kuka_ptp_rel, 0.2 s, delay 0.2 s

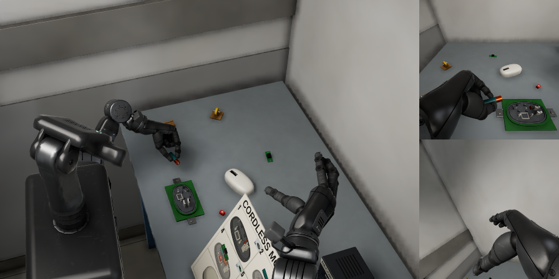R joints 64 42 -32 118 -100 38 -112, 438 -35 508, -5 98 -20, 90 14 42, 96, tips 15 -12 123, 21 106 124, 4 106 125, -13 107 122, -28 104 102. L joints -15 20 60 117 71 -91 3, 272 456 89, 21 -55 -81, -93 -36 0, 2, tips 16 -35 124, 16 -58 126, 7 -44 67, -10 -41 60, -22 -40 55. Torso joints 305. Base. Camera 114 -647 1300, 17 68 -72, 97 -24 0

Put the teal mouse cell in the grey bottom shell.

L: PTP_REL {A1 -0.06, A2 0.30, A3 -1.18, A4 -0.40, A5 1.16, A6 -0.62, A7 -2.11}
L: GRIP(0.0)
